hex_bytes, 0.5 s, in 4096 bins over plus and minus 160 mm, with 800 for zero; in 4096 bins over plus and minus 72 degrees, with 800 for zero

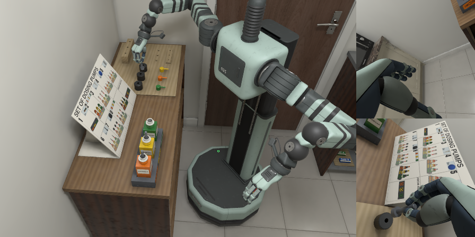R -187 872 1223, 2 100 -1, -61 1 -79, 3, tips 13 32 104, 20 47 105, 5 48 105, -8 35 50. L 265 874 492, -1 100 -1, 87 1 50, 81, tips 13 10 103, 18 -89 104, 3 -89 105, -11 -90 102. Base. Camera 1067, 0 73 69, 100 0 0

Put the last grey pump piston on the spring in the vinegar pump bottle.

C23C2D6F480880F5DCFFF8008008008008008008008008008008008007FF7FC802800800800000800800800800800800800800800800800800800800800
